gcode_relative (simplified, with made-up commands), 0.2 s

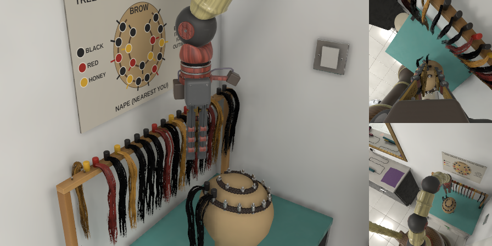R 594 150 1062, 0 0 -100, 79 -61 0, 20. Base. Camera 15 746 1543, 64 -62 -45, -70 -72 0

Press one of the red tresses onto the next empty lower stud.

G91 G1 X42.8 Y-0.2 Z17.8 A0.0 B0.1 C-16.6 S20.4
